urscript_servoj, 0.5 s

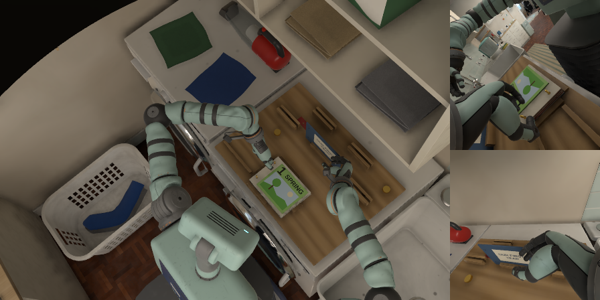R joints 111 54 -85 104 -120 45 -71, 568 60 1022, -6 79 -61, 96 -12 -25, 22, tips 12 22 105, 18 57 106, 3 57 106. L joints 64 84 -43 118 141 -78 -24, 431 227 926, -1 0 -100, 0 100 0, 17, tips 14 -19 91, 14 -60 91, 6 -36 62. Torso joints 168. Base. Camera 144 -268 2485, 13 36 -92, 78 -61 -13
servoj([1.9346, 0.9363, -1.4753, 1.8160, -2.0862, 0.7882, -1.2409]) # right
rq_move(184) # right
set_thumb([0.012, 0.022, 0.105]) # right
set_index([0.018, 0.057, 0.106]) # right
set_middle([0.003, 0.057, 0.106]) # right
servoj([1.1116, 1.4700, -0.7552, 2.0537, 2.4552, -1.3621, -0.4143]) # left
rq_move(201) # left
set_thumb([0.014, -0.019, 0.091]) # left
set_index([0.014, -0.060, 0.091]) # left
set_middle([0.006, -0.036, 0.062]) # left
set_torso([0.168])
set_base([0.000, 0.000, 0.0000])

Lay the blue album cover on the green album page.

servoj([1.8067, 0.9068, -1.4135, 1.7212, -2.3199, 0.5510, -1.1963]) # right
set_thumb([0.013, 0.022, 0.105]) # right
set_index([0.017, 0.057, 0.106]) # right
servoj([1.1109, 1.4717, -0.7545, 2.0555, 2.4555, -1.3613, -0.4145]) # left
rq_move(200) # left
set_thumb([0.014, -0.018, 0.091]) # left
set_index([0.014, -0.061, 0.091]) # left
set_base([0.000, 0.000, -0.0002])
